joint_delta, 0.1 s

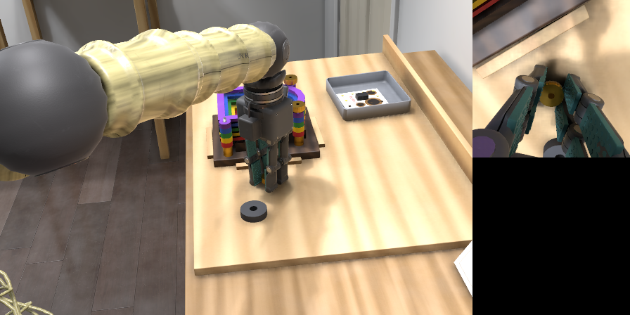R joints 140 53 37 114 -67 -72 21, 661 -330 33, 0 0 -100, 39 -92 0, 22. Torso joints 479. Camera 277 -1131 640, 32 78 -54, 90 -42 -8

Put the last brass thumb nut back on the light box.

R504501504500504494480478
